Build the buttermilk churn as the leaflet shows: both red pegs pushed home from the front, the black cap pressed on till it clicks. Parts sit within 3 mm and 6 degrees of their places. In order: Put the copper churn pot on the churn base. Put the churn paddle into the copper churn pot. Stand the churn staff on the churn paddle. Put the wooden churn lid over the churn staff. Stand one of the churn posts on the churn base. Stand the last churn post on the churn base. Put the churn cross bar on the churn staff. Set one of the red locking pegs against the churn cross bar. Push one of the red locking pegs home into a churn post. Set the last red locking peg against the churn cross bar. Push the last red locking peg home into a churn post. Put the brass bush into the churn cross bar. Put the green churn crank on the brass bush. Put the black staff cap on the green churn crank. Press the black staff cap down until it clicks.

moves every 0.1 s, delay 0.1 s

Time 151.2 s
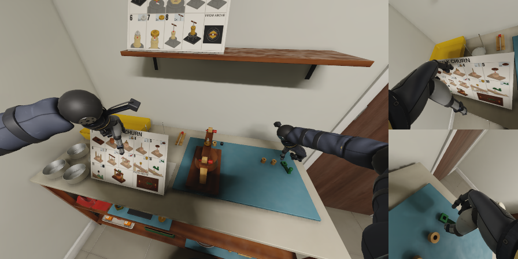C539 R630645368499600500600501499027t515517625i515576625m507543574r490540566l479539560e620563296 L433585337500600500542500409096t515513623i524394624m506394625r490460566l479461559e376549270

R500517500t501518496i501484497m500500498r500500498l500500498
R500517500t500504499i500496499m500500501r499500500l501500500
R500517499t501511498i501489498m500500499r500500498l500500498
R500515500t499492502i499507502m499500502r500500501l500500501
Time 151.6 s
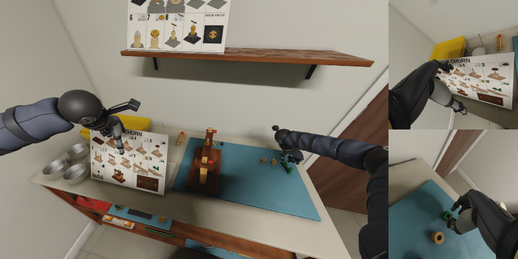C539 R630651367500600500600500499010t515529623i516566624m507543573r490540565l479539559e618566297 L433585337500600500542500409096t515513623i524394624m506394625r490460566l479461559e376549269

R499508500t500492502
R500504499t500492501i499507501
Rt500497500i500502500
hold
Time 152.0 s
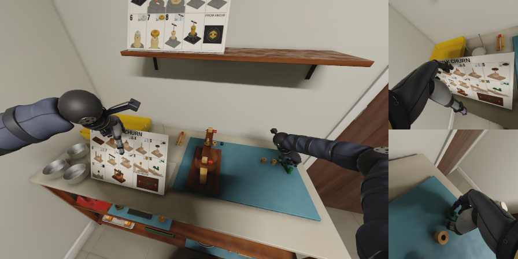C539 R630657367500600500600500499019t515523624i515571625m506543575r490540566l478539559e617568298 L433585337500600500542500409096t515513623i524394624m506394625r490460566l479461559e376549269

Rt500506500i500496500
Ri500495500
Ri500495500
Rt500504500i500495500
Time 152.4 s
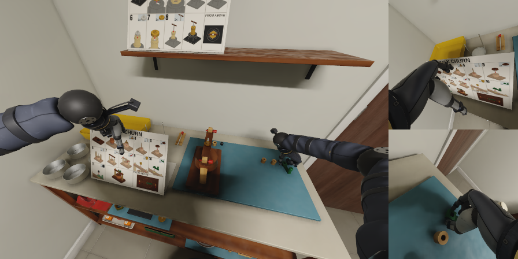C539 R630657367500600500600500499014t515527624i515568625m506543575r490540566l478539559e617568298 L433585337500600500542500409096t515513623i524394624m506394625r490460566l479461559e376549270

Rt500504500i500495500
Rt500504500i500495500
Rt500503499i500496499
Rt501510497i501489497m500500498r500500498l501500498
Rt502518494i503482493m501500497r500500497
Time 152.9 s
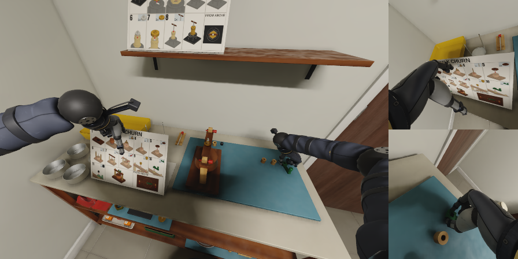C539 R630656367500600500600500499010t515529625i515565626m506543575r490540566l478539559e617568298 L433585337500600500542500409096t515513623i524394624m506394625r490460566l479461559e376549270

Rt502519493i503481493m500500497l501500497
Rt501520493i503480493m500500497r500500497
Rm500500497r500500497l501500498
R500498500t502520494m500500497r500500497l500500498
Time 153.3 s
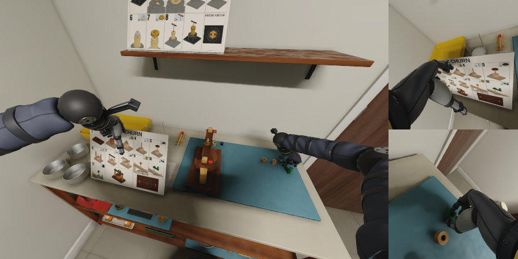C539 R630657367500600500600500499008t515530624i515563625m506543572r490540563l479539557e617568298 L433585337500600500542500409096t515513623i524394624m506394625r490460566l479461559e376549269

R499489500500499500500m500500497r500500497l500500498
R496479500500497500500
R488477499500492500500m500500497r500501497l500501498
R480480499500486500500
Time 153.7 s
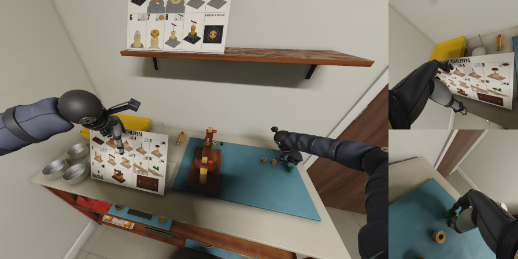C539 R629652367500600500600500501008t515530624i515563625m506543568r490540559l479539554e619566297 L433585337500600500542500409096t515513623i524394624m506394625r490460566l479461559e376549269

R476484498500482500500m500500497l500501498
R475486498500481500500e508490491
R474486499500481500500m500501498r499501499l500501499
R474486498500481500500
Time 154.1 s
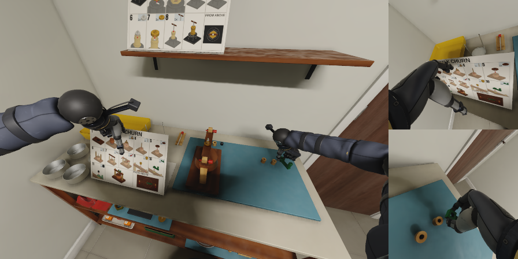C539 R619644367500600500597500526008t515530624i515563625m506543564r490541557l478541552e623561292 L433585337500600500542500409096t515513623i524394624m506394625r490460566l479461559e376549270

R475486498500481500500
R475486499500481500500m500501499r500502499
R475487499499481500500
R474487498499481500500
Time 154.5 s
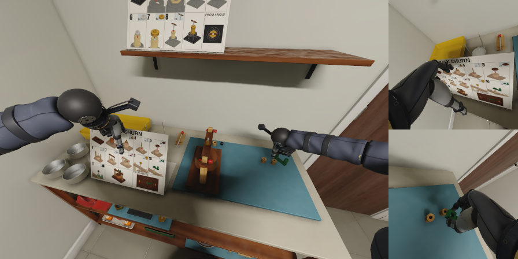C539 R609638366500600500587500550008t515530624i515563625m506544563r490542556l478541551e626559288 L433584337500600500542500409096t515513623i524394624m506394625r490460566l479461559e376549270

R474486498500481501500
R475486498500482501500
R475486498500482500500
R474486499500481500500e502495496
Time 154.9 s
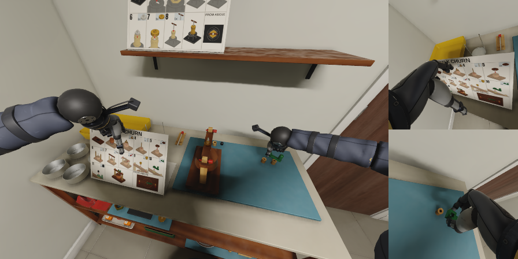C539 R597632365500600500566500575009t515530624i515563625m506545562r490543556l478541551e628558285 L433584337500600500542500409096t515513623i524394624m506394625r490460566l479461559e376549270

R475486499500481500500e501494496
R475486499500481500500e501494497
R474487498500481501500
R474486498500481501500
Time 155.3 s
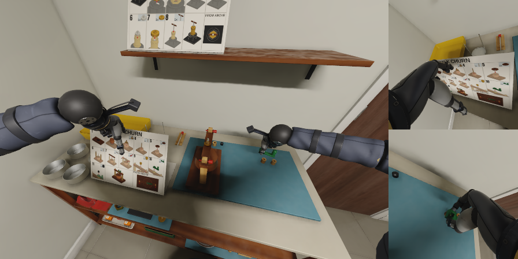C539 R585626364501600500542500591009t515530624i515563625m506545562r490543556l478541551e628556284 L433585337500600500542500409096t515513623i524394624m506394625r490460566l479461559e376549270

R475486498500481500500
R475486499500481500500
R474486499500481500500
R474486498500481500500
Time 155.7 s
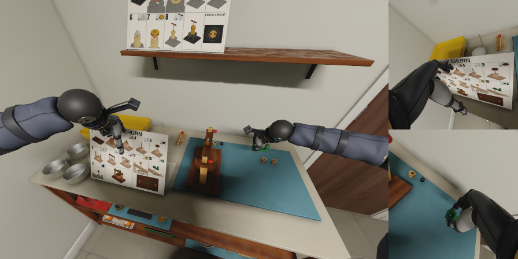C539 R574620363500600500514500599009t515530624i515563625m506545562r490543556l478541551e628554284 L433584337500600500542500409096t515513623i524394624m506394625r490460566l479461559e376549270

R475486498500481500500
R475486499500481501500
R475486499499481501500
R475487499499482500500e495492508
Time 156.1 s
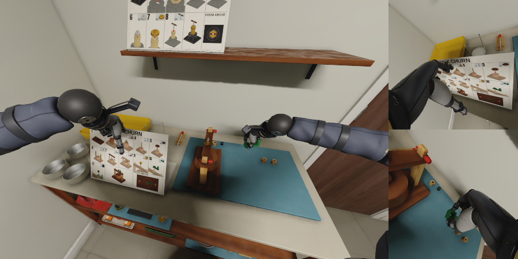C539 R563613363500600500485500599009t515530624i515563625m506545562r490543556l478541551e627553286 L433584337500600500542500409096t515513623i524394624m506394625r490460566l479461559e376549270

R474487498500482500500e494492509
R474486498500481500500e494494509
R475486498500481500500e492493510
R475486499500481500500
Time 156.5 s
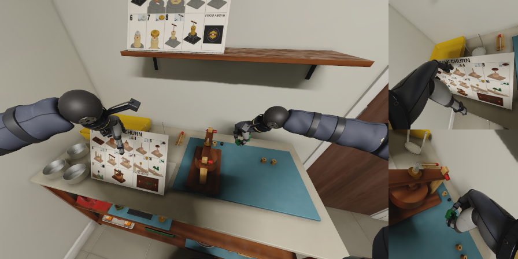C539 R552608362501600500458500591009t515530624i515563625m506545562r490543556l478541551e625550290 L433585337500600500542500409096t515513623i524394624m506394625r490460566l479461559e376549270

R475486499500481500500
R474486498500481501500
R475487498500481501500
R475486498500481500500
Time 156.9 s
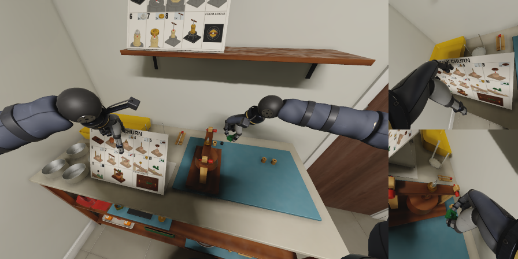C539 R540601361500600500433500574009t515530624i515563625m506545562r490543556l478541551e620547295 L433584337500600500542500409096t515513623i524394624m506394625r490460566l479461559e376548269

R475486498500481500500
R474486499500481500500
R474487499500481500500
R475487498500481500500
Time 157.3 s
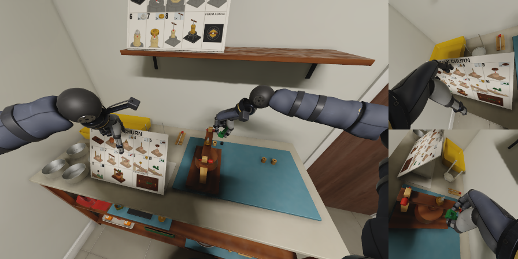C539 R529594360500600500415500552009t515530624i515563625m506545562r490543556l478541551e614545301 L433584337500600500542500409096t515513623i524394624m506394625r490460566l479461559e376548270

R476487498500482500500e481494516
R477489498500483500500
R484498499500488500500
R491508499500493500500
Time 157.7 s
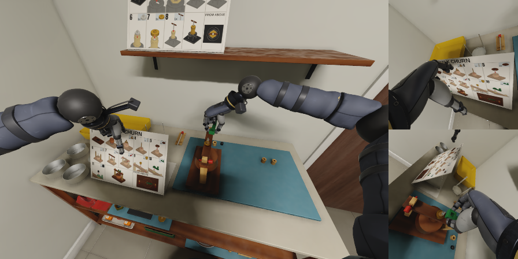C539 R518590359500600500404500527009t515530624i515563625m506545562r490543556l478541551e606544308 L433584337500600500542500409096t515513623i524394624m506394625r490460566l479461559e376549270

R496515500500497501500
R499517500500499501500
R501511500
hold
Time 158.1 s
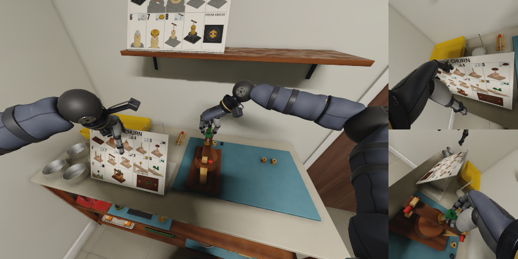C539 R515595359500600500402500520009t515530624i515563625m506545562r490543556l478541551e604547310 L433584337500600500542500409096t515513623i524394624m506394625r490460566l479461559e376549269

hold
hold
R500500499501500499500
R499501499
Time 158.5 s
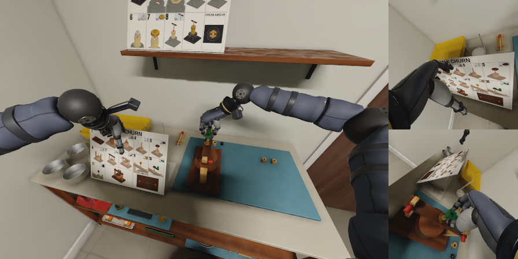C539 R516596359500600501402500520009t515530624i515563625m506545562r490543556l478541551e604548310 L433584337500600500542500409096t515513623i524394624m506394625r490460566l479461559e376549270

R499504499501500499500t501519494
R500508499
R500509500
R500508500
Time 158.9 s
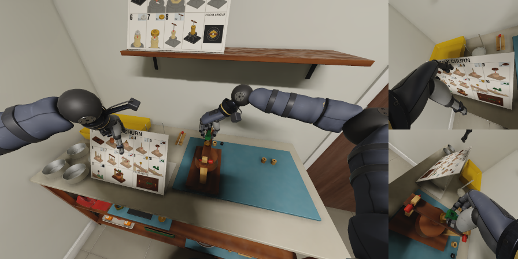C539 R515598359501600502402501520009t515530624i515563625m506545562r490543556l478541551e604548310 L433584337500600500542500409096t515513623i524394624m506394625r490460566l479461559e376549270

R500508500
R500509500
R500509500
R501507500
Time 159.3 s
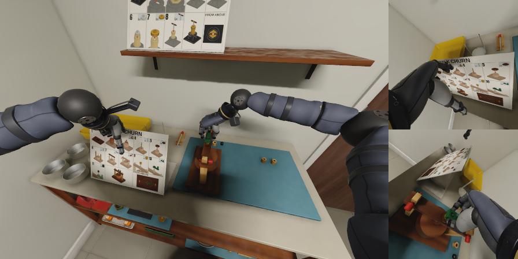C539 R515602359501600502402501520009t515530624i515563625m506545562r490543556l478541551e604550311 L433584337500600500542500409096t515513623i524394624m506394625r490460566l479461559e376549270

R501504500
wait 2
Rt501515495i502485495
Rt500505499i501495499
Rt500499500i500501500
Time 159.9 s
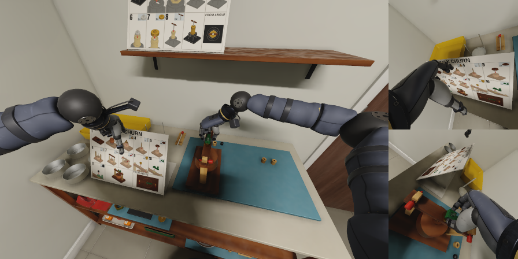C539 R516604359501600502402501520009t514530624i515564625m506545562r490543556l478541551e604551311 L433584337500600500542500409096t515513623i524394624m506394625r490460566l479461559e376549270

Rt500498500i500502500
Rt500497500i500503500
Rt500496500i500504500
Rt500495500i500505500m500499505r500498504l500499502
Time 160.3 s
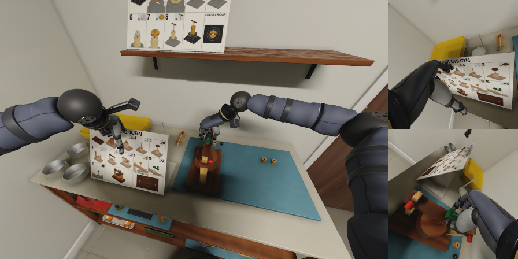C539 R516604359501600502402501520013t514528624i515566625m506545562r490543556l478541551e604551311 L433584337500600500542500409096t515513623i524394624m506394625r490460566l479461559e376549270

Rt501496500m500498507l501498505
Rm500499508r500498507l500499504
Rm500500506r500500504
Rm500500502r500500504l500500502
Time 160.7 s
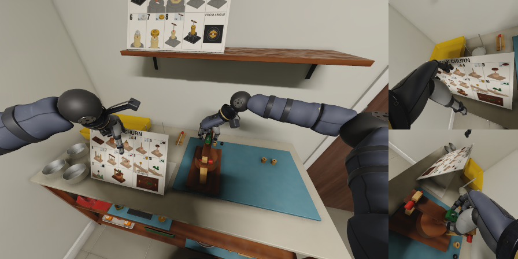C539 R516604359501600502402501520019t515523624i515571625m507543569r490541561l478540555e604551311 L433584337500600500542500409096t515513623i524394624m506394625r490460566l479461559e376549270

Rm500500502r500500502
Rm500500502r500500502
Rr500500502l501500502
R500498500
R500488500r500499501e500492499
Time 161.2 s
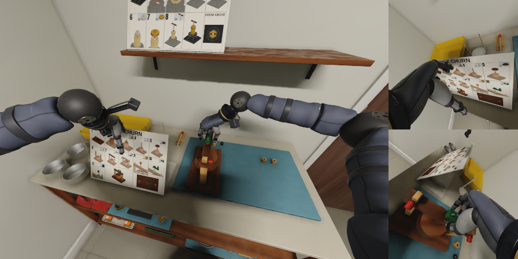C539 R516604359501600502402501520020t515523624i515571625m507543573r490541565l478540558e604551311 L433584337500600500542500409096t515513623i524394624m506394625r490460566l479461559e376549270

R500476500l500499501e499487499
R499464499m500500501e498484499
R500458500
R501459502
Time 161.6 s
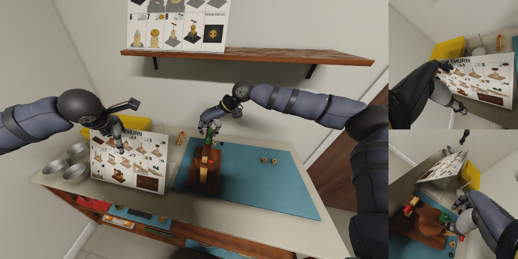C539 R515594359501600502402501520020t515523624i515571625m507543574r490540566l479539559e604546310 L433584337500600500542500409096t515513623i524394624m506394625r490460566l479461559e376549269

R503467504500502500500
R506479510500504500500
R510491515500506500500
R514506521499509500500
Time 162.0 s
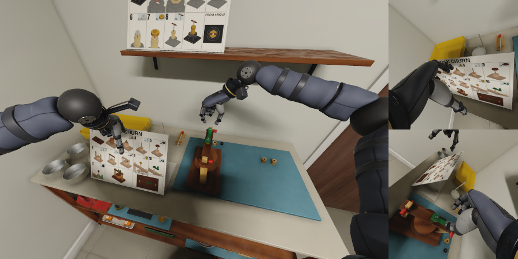C539 R517579362501600502403500524020t515523624i515571625m507543574r490540566l478539559e603541310 L433584337500600500542500409096t515513623i524394624m506394625r490460566l479461559e376549270

R518520527500511500500e502505500
R520530531500512500500e501507501
R521533532500513501500
R521535532500514501500
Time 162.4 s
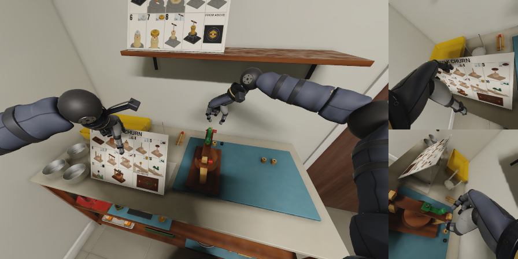C539 R525589374501600501408501540020t515523624i515571625m507543574r490540566l478539559e603543310 L433585337500600500542500409096t515513623i524394624m506394625r490460566l479461559e376549270

R522534532500514500500
R522534532500513500500
R521534532501513500500
R521534532501513500500
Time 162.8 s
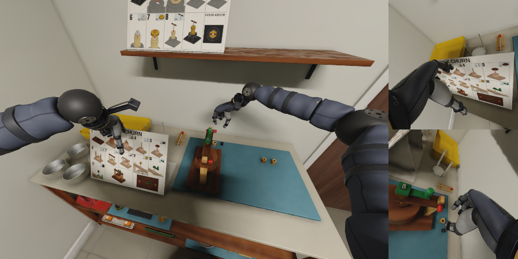C539 R533602387500600500417500556020t515523624i515571625m507543574r490540566l478539559e602550312 L433585337500600500542500409096t515513623i524394624m506394625r490460566l479461559e376549270

R520534532500513500500e487513508
R518536529500512500500
R516538525501510500500
R513541519501508500500
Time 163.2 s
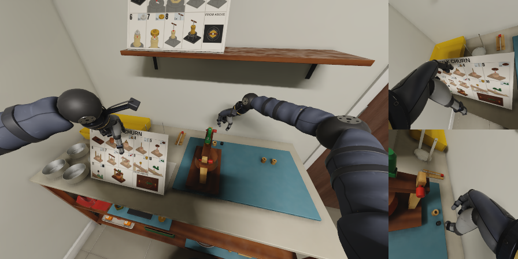C539 R543620402500600499431500572020t515523624i515571625m507543574r490540566l478539559e596557316 L433584337500600500542500409096t515513623i524394624m506394625r490460566l479461559e376549269

R509544513501506500500
R504546507
R501544503500501499500e484523504
R500535501e487517501
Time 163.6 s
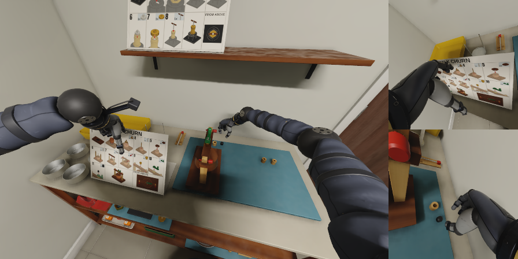C539 R546639407500600500436500577020t515523624i515571625m507543574r490540566l478539559e590568318 L433584337500600500542500409096t515513623i524394624m506394625r490460566l479461559e376549269

R500524500e492513500
R500513499
hold
hold
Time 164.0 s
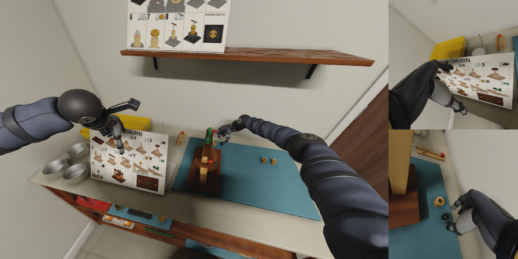C539 R546649407501600500436501577020t515523624i515571625m507543574r490540566l478539559e586575319 L433584337500600500542500409096t515513623i524394624m506394625r490460566l479461559e376549269

hold
R500507501i500499500
R500515501t500505499i500494499m500500499r500500499
R500518500t500500501i500499500m499500500r500501500
R500515500t500506499i500494499m500500499r500500499l501500499
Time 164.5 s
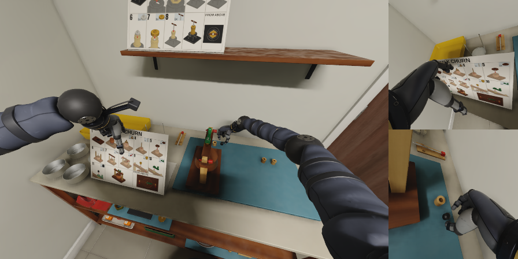C539 R546651408501600500436501577019t515523624i515571625m507543574r490540566l478539559e584577319 L433584337500600500542500409096t515513623i524394624m506394625r490460566l479461559e376549270

R500509500t500499500i500502500m500500501r500500501l501500500
Rt500499500
hold
R500500499
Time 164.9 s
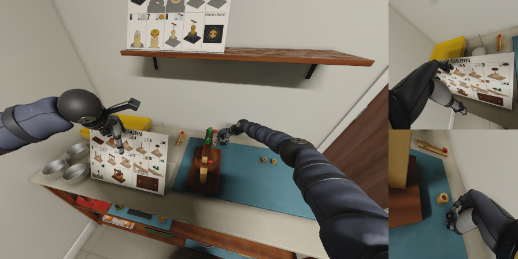C539 R546656408501600500436500577016t515525624i515569625m506543574r490540566l479539559e581580319 L433584337500600500542500409096t515513623i524394624m506394625r490460566l479461559e376549269

hold
hold
Rt500504500i500497500
Rt500505500
Rt500505500i500496500
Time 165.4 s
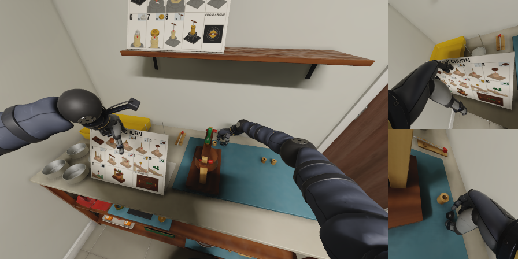C539 R546656407501600500436501577017t515525624i515570625m506543575r490540566l479539559e582580319 L433584337500600500542500409096t515513623i524394624m506394625r490460566l479461559e376549270

Rt500504500i500496500
Rt500504500
Rt500504500i500496500
Rt500504500i500496500
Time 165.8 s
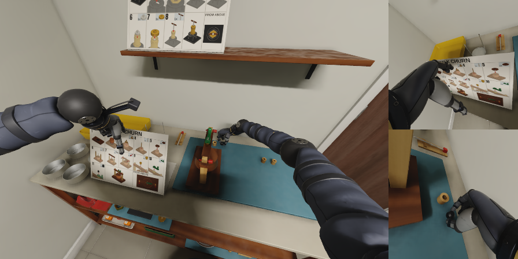C539 R546656407501600500436501577008t515531624i515565625m506543575r490540566l479539559e582580319 L433584337500600500542500409096t515513623i524394624m506394625r490460566l479461559e376549270

Rt500502500i500498500
Rt500504499i500496499m500500499r500500499
Rt500510497i501491497m500500497r500500497l500500498
Rt501514495i502487495
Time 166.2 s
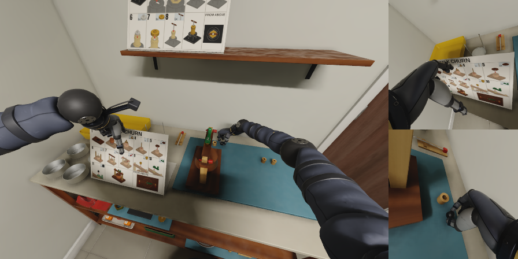C539 R546656407501600500436501577006t515532625i515564626m506543575r490540566l479539559e582580319 L433584337500600500542500409096t515513623i524394624m506394625r490460566l479461559e376549270

Ri502488496m500500497r500500497l501500497
R500497500t501514496i502487496m500500497r500500497
R500486500m500500497r500500497l501501497
R500473500m500500497r500500497
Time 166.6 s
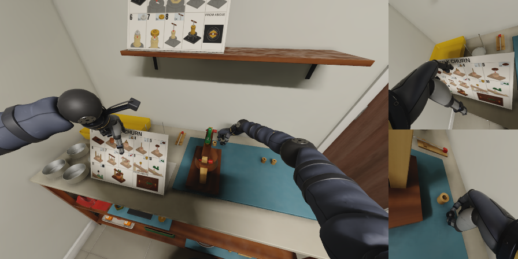C539 R546656407501600500436501577004t515534624i515562625m507543571r490540562l480539556e582580319 L433584337500600500542500409096t515513623i524394624m506394625r490460566l479461559e376549269

R500461500e516474499
R500454499500501501500t502513496m500500497r500500497l500500498e517470499
R500451499e516471497
R498452497m500500497r500501498l500500498e513471497
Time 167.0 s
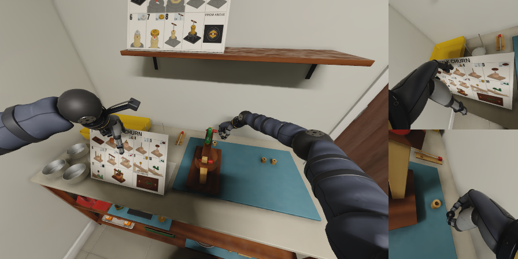C539 R546640408500600500437500578004t515534624i515563625m507544567r490540560l479540554e588570319 L433584337500600500542500409096t515513623i524394624m506394625r490460566l479461559e376549269

R495455493500501500500
R491457487500503500500m500501498r499501499l500501499
R487460479500505500500
R483461473500506500500m500501498r500501499
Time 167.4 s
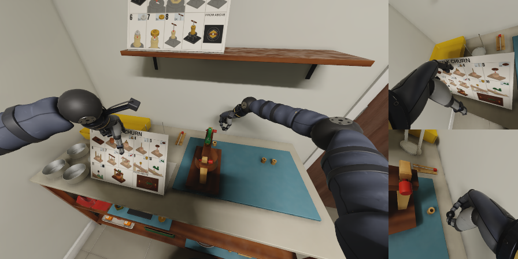C539 R544620404500600500439500579004t515534624i515563625m507544564r490541558l479540552e595557316 L433585337500600500542500409096t515513623i524394624m506394625r490460566l479461559e376549269

R479463467499507500500e513467488
R477465464499507500500r500501499l500501499
R476466464500508500500
R476466464500508500500
